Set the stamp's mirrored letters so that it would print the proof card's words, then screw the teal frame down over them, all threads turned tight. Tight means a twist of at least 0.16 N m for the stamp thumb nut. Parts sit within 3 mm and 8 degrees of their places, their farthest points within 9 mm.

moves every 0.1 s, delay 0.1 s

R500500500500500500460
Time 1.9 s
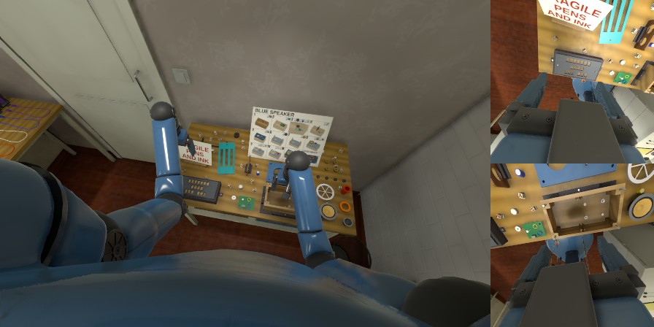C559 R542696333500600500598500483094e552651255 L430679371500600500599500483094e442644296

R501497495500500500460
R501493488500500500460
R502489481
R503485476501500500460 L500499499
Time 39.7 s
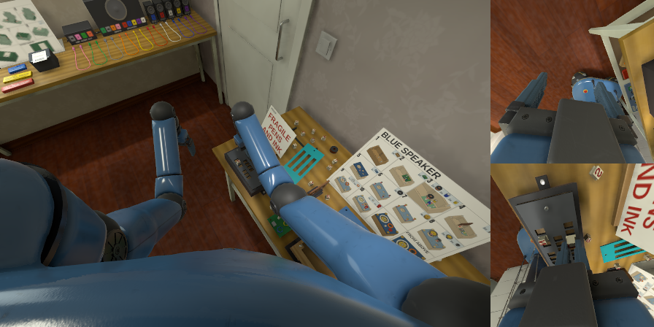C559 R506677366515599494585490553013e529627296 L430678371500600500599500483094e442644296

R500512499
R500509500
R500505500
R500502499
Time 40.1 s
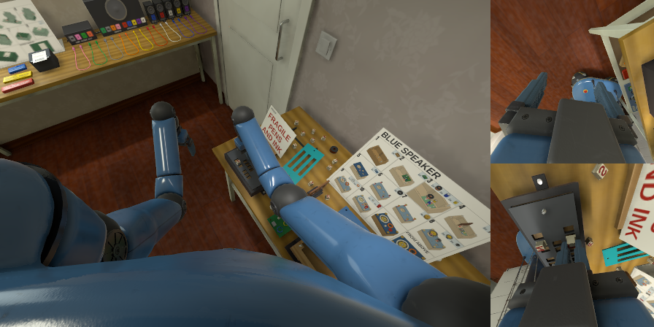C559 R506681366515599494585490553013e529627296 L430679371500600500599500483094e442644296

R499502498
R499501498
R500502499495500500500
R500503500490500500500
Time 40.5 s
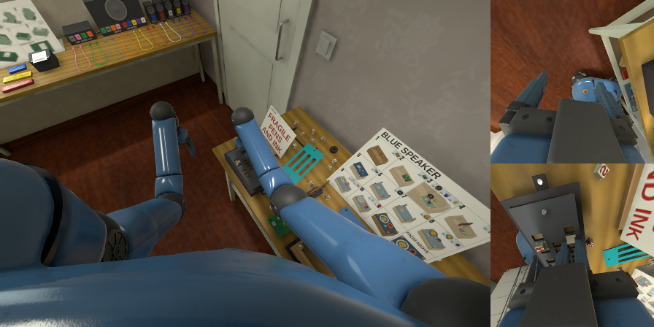C559 R506682365515599494585490553013e529627295 L430679371500600500599500483094e442644296

R500504500488500501500
R500503501490500501500
R500501500494499500500
hold
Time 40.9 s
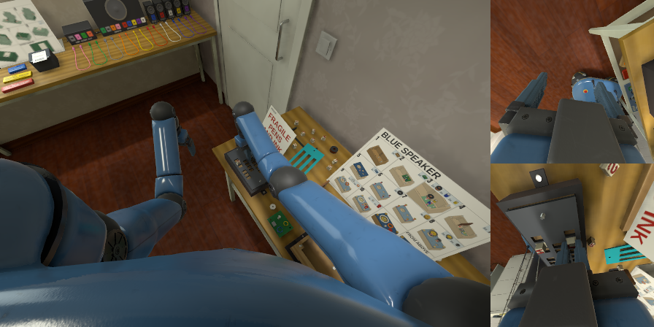C559 R506683366514597478584500554013e527616305 L430679371500600500599500483094e442644296

R500501499500500500500
hold
R500501499500500500507
hold
hold
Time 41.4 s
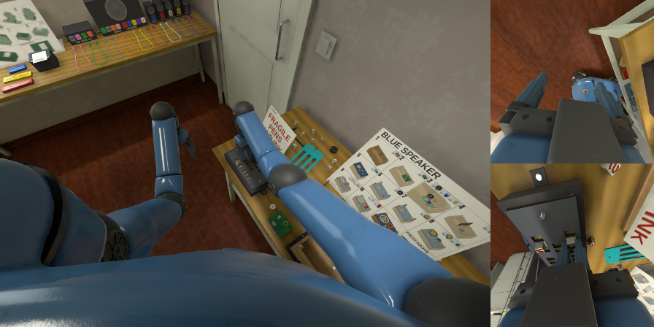C559 R506683366514597478584500554013e527616305 L430679371500600500599500483094e442644296

hold
hold
hold
R500498501
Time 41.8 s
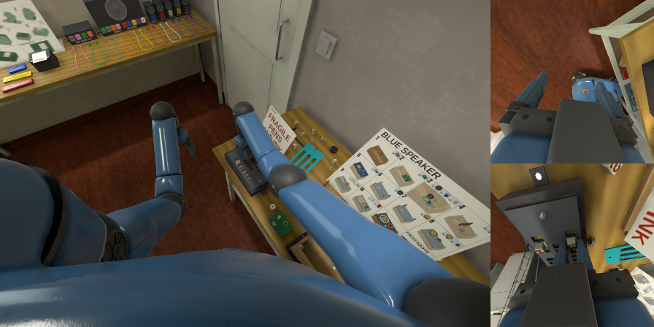C559 R506683366514596478584500554020e527616305 L430679371500600500599500483094e442644296

R500490500
R502482499501500500500
R512483496503501502500
R523487492506502503500
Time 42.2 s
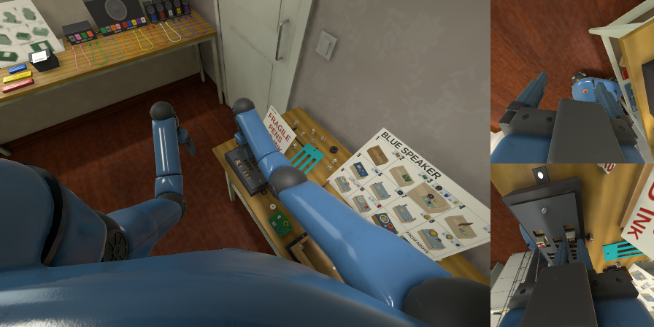C559 R507678366514597479584499554020e528618304 L430679371500600500598500483094e442644296

R531493490511502504500
R535499489514502505506
R541502486512503504500
R545502483509504503500
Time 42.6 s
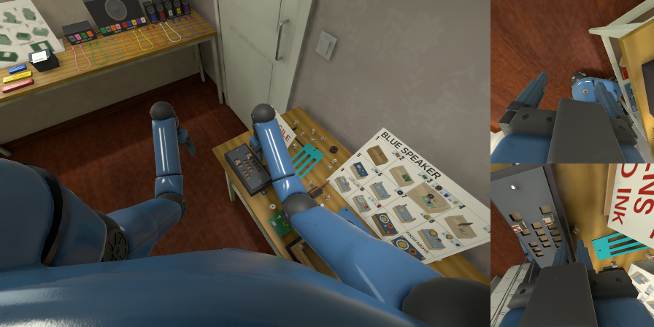C559 R521676361507600496586496550020e538634291 L430679371500600500599500483094e442644296

R547503482507505502500
R547505483505505502500
R547506482503505502500
R547506481501505501500
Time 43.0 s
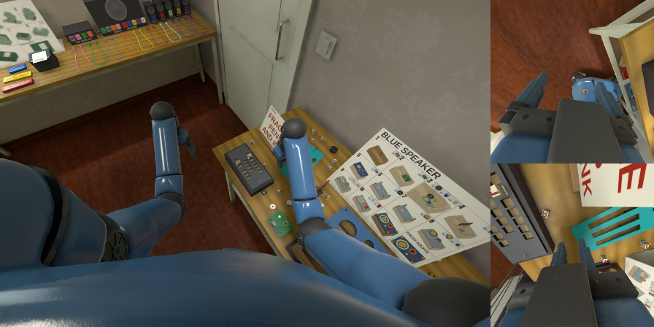C559 R544677352502600506590495542026e551645274 L430679371500600500599500483094e442644296

R546506481500505501500
R545507482499504501500
R541510483498503500500
R534511485497502500500
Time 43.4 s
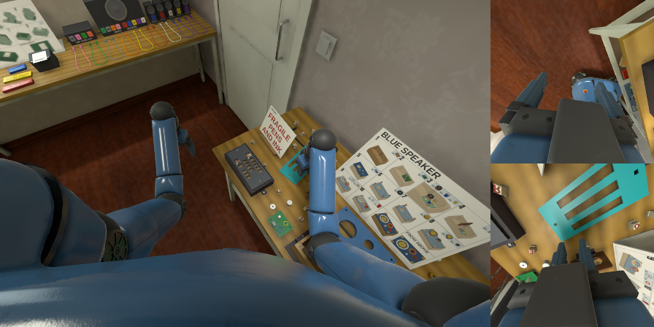C559 R564681344501600505593497537026e557648266 L430679371500600500599500483094e442644296

R522511491497501500500
R510511495496501500500
R503507498
R500503500
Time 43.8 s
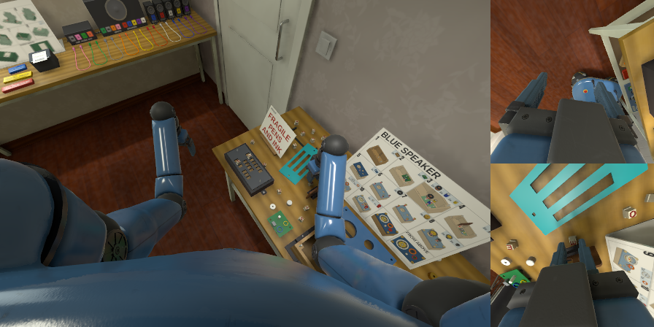C559 R570685342500600500593500536026e559649265 L430679371500600500599500483094e442644296

R499501500500500500500
hold
hold
R500508500
R500516500
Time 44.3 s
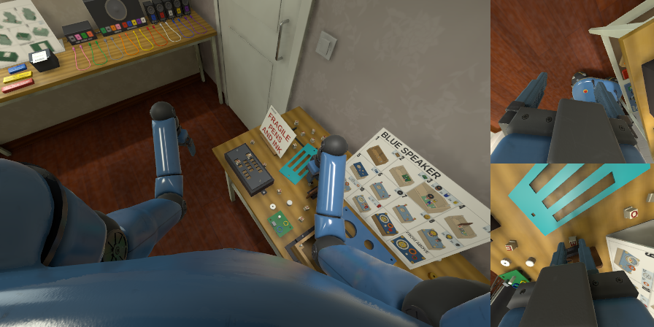C559 R570686342500600500593500535026e559649265 L430679371500600500599500483094e442644296

R500517500
R500513500500500500497
R500508500
R500504500
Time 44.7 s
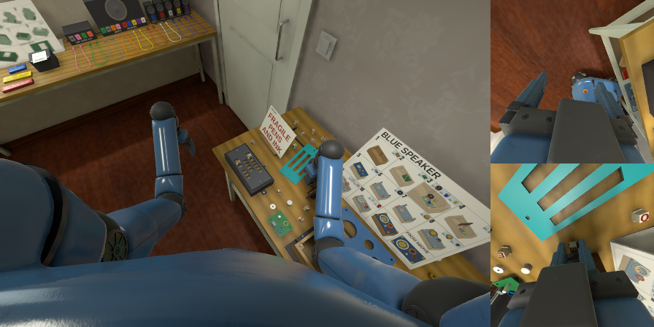C559 R570693342500600500593500536026e559649264 L430679371500600500599500483094e442644296

hold
R500499500500500500497
hold
R500499500500500500497
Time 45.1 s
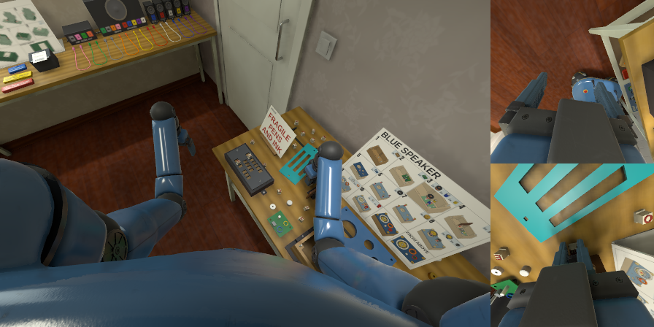C559 R570693342500600500593500536020e559649264 L430679371500600500599500483094e442644296

hold
R500500500500500500497
hold
R500500500500500500497
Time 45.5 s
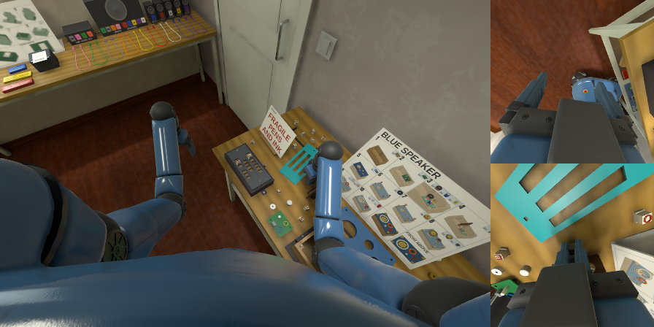C559 R570693342500600500593500536014e559649264 L430679371500600500599500483094e442644296

hold
R500498499
R500490499
R497481501
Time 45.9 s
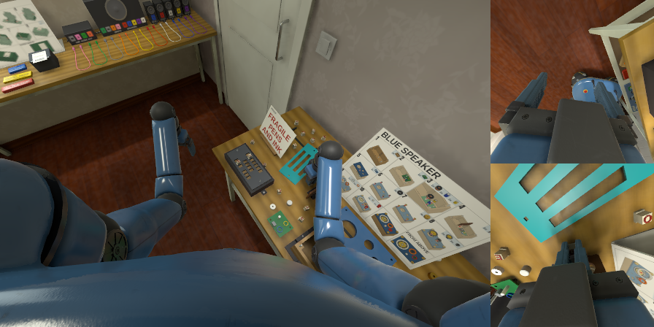C559 R570693341500600500593500536013e559649264 L430679371500600500599500483094e442644296

R484475508501499500500
R469475515501498499500
R459479519502497498500
R455483521502497498500
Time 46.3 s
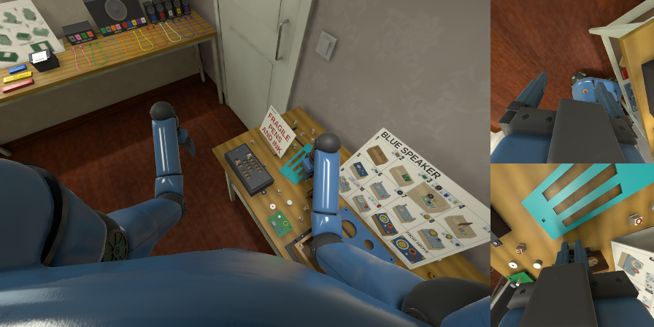C559 R563684345501600501593499537013e557648268 L430678371500600500599500483094e442644296

R453487522501496497500
R453489522500495497500
R454489521499495498500
R454490521498495497500
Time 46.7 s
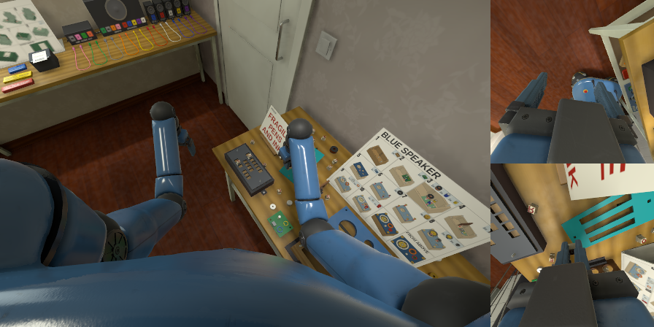C559 R543677355506600503590494543013e549644278 L430679371500600500599500483094e442644296

R454491520496496496500
R453491520494496496500
R453492520495496497500
R455494520497497497500
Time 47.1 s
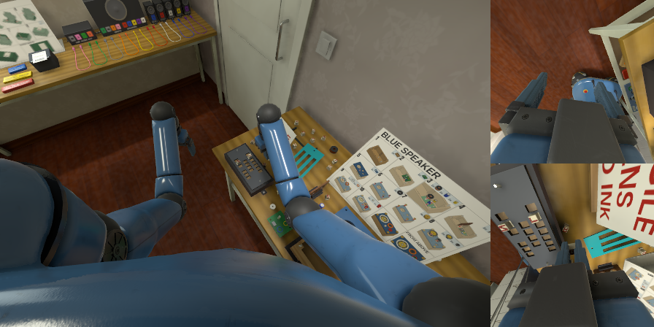C559 R519673365512599496586492550013e535630295 L430679371500600500599500483094e442644296

R461497518498497498500
R468500514
R480504509500499500500
R491507504
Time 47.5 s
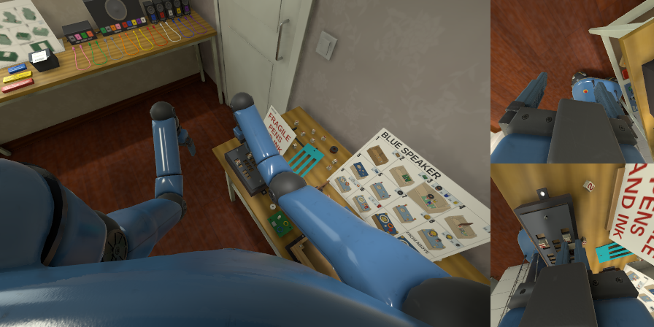C559 R504672372515599493584491553013e527619302 L430679371500600500599500483094e442644296

R497506502
R500503501
R500501500
hold
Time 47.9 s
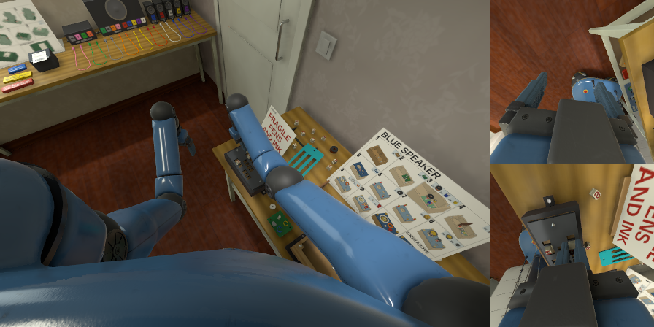C559 R501674373515599494584491553013e525617304 L430679371500600500599500483094e442644296

hold
hold
R501500500
hold
hold
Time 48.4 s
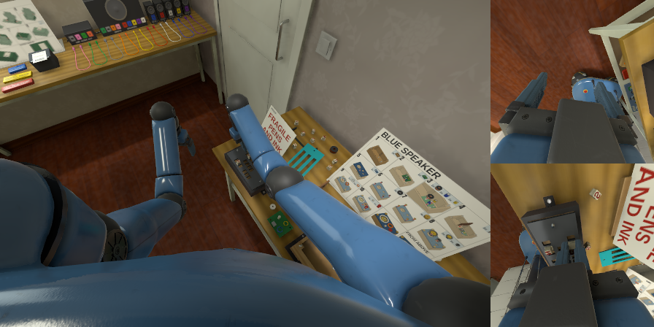C559 R502675373515599494584491553013e525617304 L430679371500600500599500483094e442644296

hold
R500508500
R500516501
R500514501500499499500
R500509501
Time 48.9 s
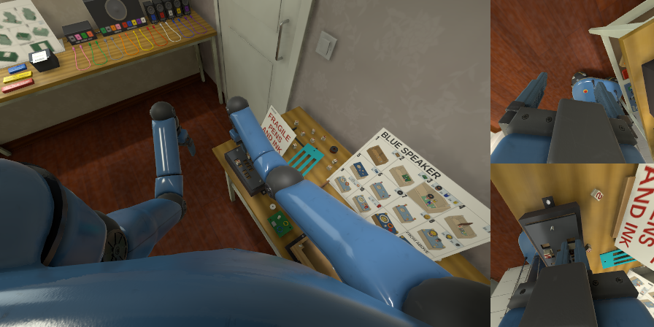C559 R502679373515599493584490553013e525616305 L430679371500600500599500483094e442644296

R499505500500500500500
R499502499
R498501500
R498502500500500501500
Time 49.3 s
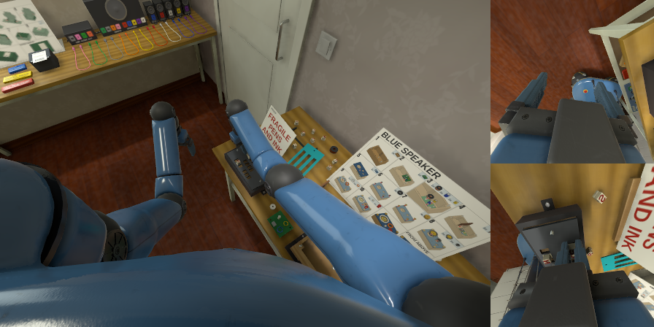C559 R501681374516599493584490554013e524615305 L430679371500600500599500483094e442644296

R499502500502500505500
R501502500504500509500
R502503499504500510500
R502503499504500509500
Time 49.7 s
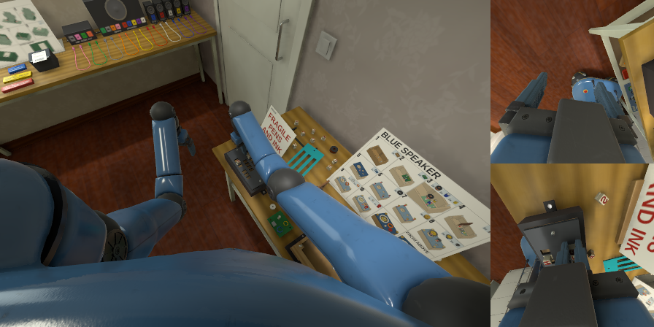C559 R501682374507600497584496554013e529622301 L430679371500600500599500483094e442644296

R502502499
hold
R500500500500500500500
hold
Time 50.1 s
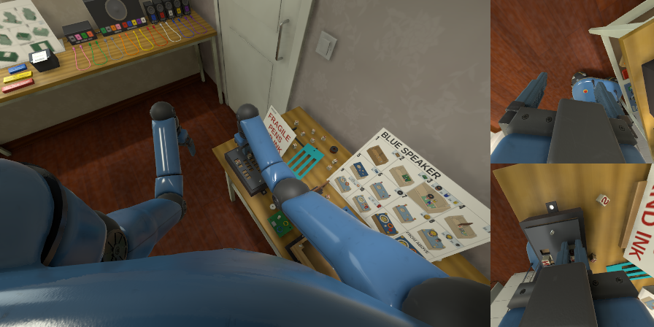C559 R502683373500600500584500554013e531625299 L430679371500600500599500483094e442644296

R500500499500500500507
hold
hold
R500500500
hold
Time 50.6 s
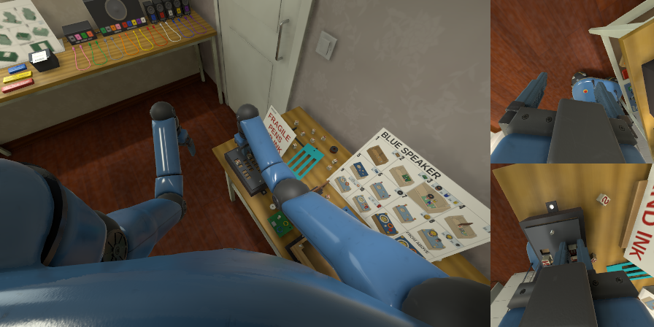C559 R502683373501600500584500554020e531625299 L430679371500600500599500483094e442644296

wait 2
R500497500 L500497500
R500490500e500491500 L500491500e500491500
R500483500e500482500 L500483499e500482499
R500479500e500478500 L500479499e500478499
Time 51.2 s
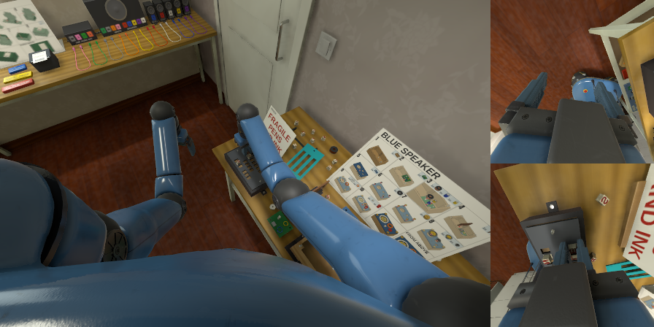C559 R502682373501600500584500554020e531623299 L430678371500600500599500483094e442642296

R501481499e500480500 L500481499e500480500
R500486499e500485500 L500486500e500485500
L500494500
hold
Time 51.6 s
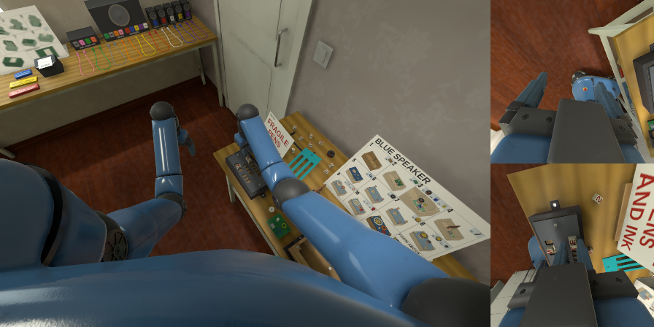C559 R502683373501600500584500554020e530625299 L430679371500600500599500483094e442644296

hold
hold
hold
R508497493500503500506
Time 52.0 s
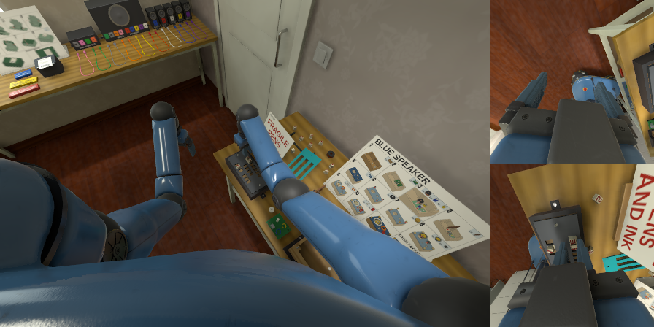C559 R502683373501600500584500554020e531625299 L430679371500600500599500483094e442644296

R517495484500506501500
R528497473501510501500
R537498463501513500500
R542498457500516500500
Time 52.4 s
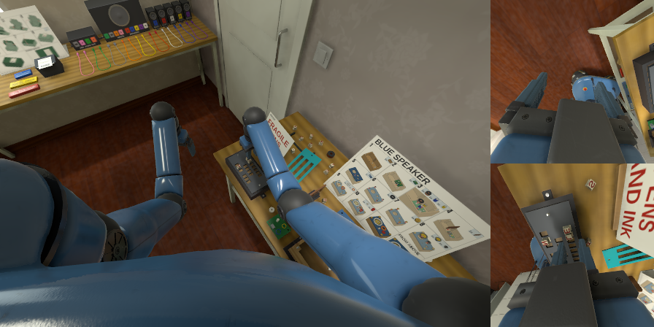C559 R509682366500600501589500546026e536633291 L430679371500600500599500483094e442644296

R544498455501518500500
R544498455502520501500
R544498455503522501500
R544498455505525501500
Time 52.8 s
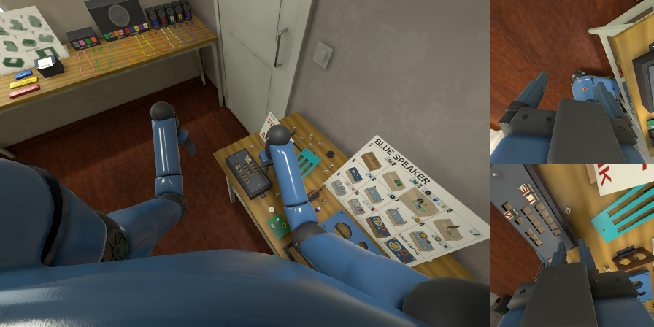C559 R528681347499600504598500520026e546646271 L430679371500600500599500483094e442644296

R545497455506527501500
R546496456505530501500
R547496457504532501500
R548497460503534500500
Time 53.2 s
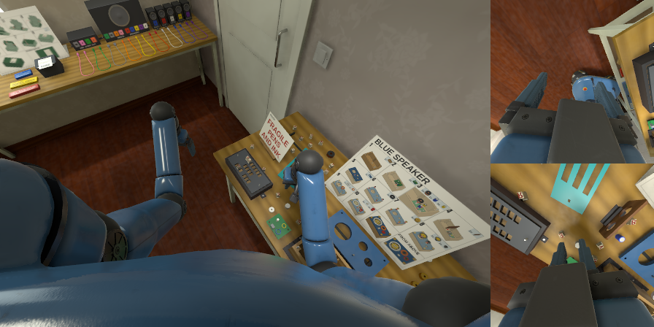C559 R547679328500599512598503479026e554653247 L430679371500600500599500483094e442644296

R548498462502535500500
R548498465501536500500
R547498467501536500500
R548499468501536499500
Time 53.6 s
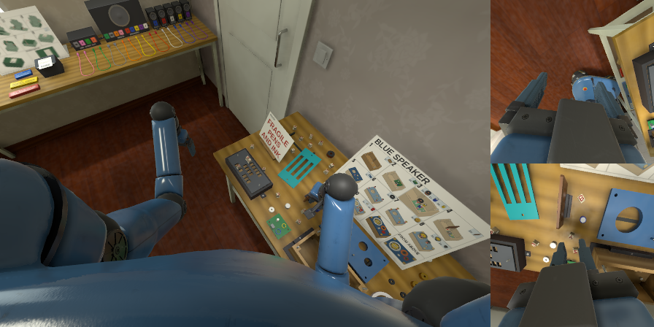C559 R569678311506599515574506433026e554653230 L430679371500600500599500483094e442644296

R548500469500536499500
R549501468499536499500
R550502467499536499500
R550504464498536499500
